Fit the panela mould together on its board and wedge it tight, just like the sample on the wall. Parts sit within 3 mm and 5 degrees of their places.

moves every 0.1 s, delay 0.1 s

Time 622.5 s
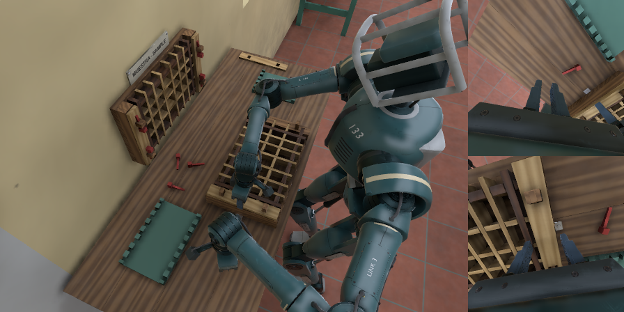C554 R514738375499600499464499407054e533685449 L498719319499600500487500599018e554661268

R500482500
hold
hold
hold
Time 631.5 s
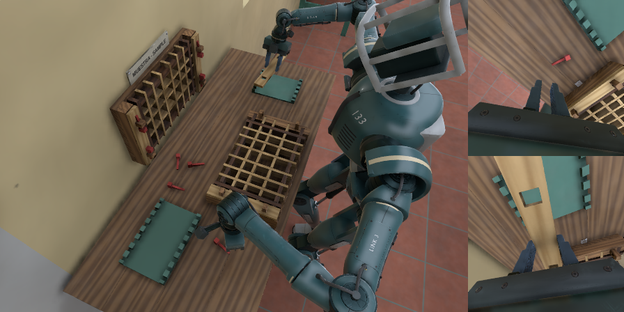C554 R546726529489597478591500458041e627660537 L502719332499600500487500599018e558661281

R505500447500459500500
R505500448500459500500
R506500449499460499500
R506500449499460499500
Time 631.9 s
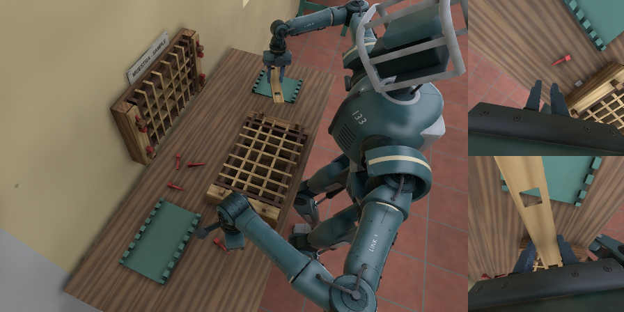C554 R548726507503597476599500515041e621662538 L502719332499600500487500599018e558661281

R505500449500459500500e465508501
R505500449500459500500e461507499
R504500450500460500500
R505504452500461500500
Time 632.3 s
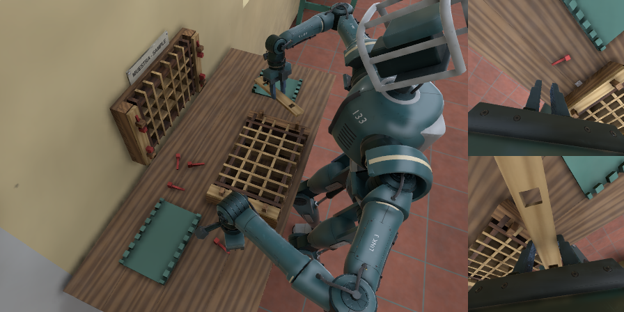C554 R550726486517597482573500568041e607666538 L502719332499600500487500599018e558661281

R504509456499465500500
R503519470499476499500
R501525485500488500500
R500518495500496500500
